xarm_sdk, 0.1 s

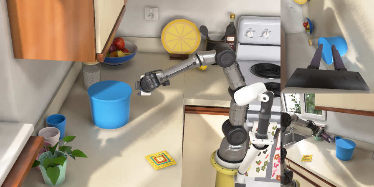R 412 -110 225, 27 -78 -56, -8 56 -82, 30. Camera 244 1577 1101, 9 -88 -47, -99 -10 1
arm.set_servo_cartesian([412.2, -109.9, 225.5, -124.1, 4.9, -164.2])
arm.set_gripper_position(321)

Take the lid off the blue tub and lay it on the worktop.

arm.set_servo_cartesian([433.7, -101.4, 208.0, -115.9, 4.3, -161.5])
